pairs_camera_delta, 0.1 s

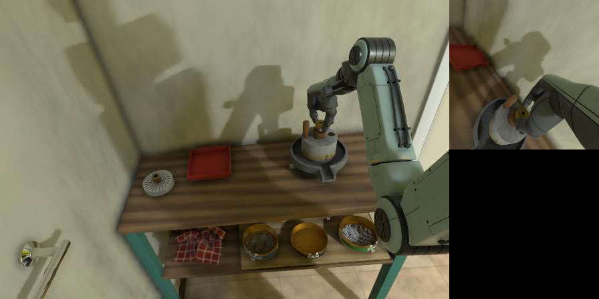R 283 -82 805, 15 77 62, -34 -55 76, 12, tips 19 34 148, 21 77 150, 8 53 78, -13 49 70. Base. Camera 647, -14 -77 -62

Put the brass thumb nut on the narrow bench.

position x=-1 y=-1 z=-1 rotation rx=-1.7 ry=-9.8 rz=-7.5 grip=-12 thumb thumb_x=+3 thumb_y=+17 thumb_z=-5 index index_x=+3 index_y=-16 index_z=-5 middle middle_x=+0 middle_y=+0 middle_z=-1 ring ring_x=+0 ring_y=+1 ring_z=-2 | base forward=+0 left=+0 turn_left=+0.0
